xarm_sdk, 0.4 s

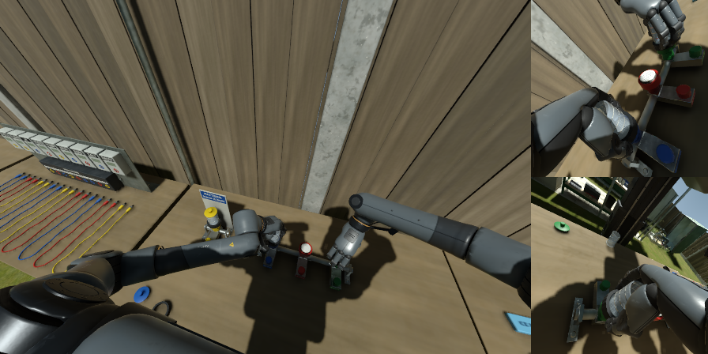R 475 -170 118, 1 -1 -100, -87 49 -2, 53, tips 17 14 123, 27 82 124, 6 84 125, -15 76 121. L 475 94 114, 0 0 -100, -83 56 0, 53, tips 15 -14 123, 27 -83 125, 6 -83 125, -15 -76 121. Base. Camera 130 23 777, 70 21 -68, 29 -96 0
right.set_servo_cartesian([474.8, -169.9, 117.8, -179.0, -0.1, -119.6])
right.set_gripper_position(466)
right.move_thumb(17.4, 13.5, 123.5)
right.move_index(26.7, 81.9, 124.4)
right.move_middle(5.6, 83.5, 124.8)
right.move_ring(-15.2, 76.0, 121.0)
left.set_servo_cartesian([474.8, 94.5, 113.5, 179.9, -0.2, -124.3])
left.set_gripper_position(470)
left.move_thumb(15.3, -13.5, 123.4)
left.move_index(26.9, -83.1, 124.8)
left.move_middle(5.6, -83.1, 124.6)
left.move_ring(-15.1, -75.7, 121.5)
base.move(0.0, 0.0, 0.0)

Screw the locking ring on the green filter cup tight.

right.set_servo_cartesian([474.9, -167.9, 117.6, -179.4, 1.0, -162.7])
right.set_gripper_position(338)
right.move_thumb(17.4, 27.9, 121.6)
right.move_index(25.7, 72.5, 123.6)
right.move_middle(5.6, 74.7, 123.7)
right.move_ring(-15.3, 75.8, 121.0)
left.set_servo_cartesian([474.7, 97.1, 116.4, 180.6, -0.5, -167.4])
left.set_gripper_position(338)
left.move_thumb(18.4, -27.9, 121.8)
left.move_index(25.9, -71.3, 123.7)
left.move_middle(5.6, -76.6, 123.5)
left.move_ring(-15.5, -75.4, 121.4)
base.move(-0.1, 0.0, 0.0)
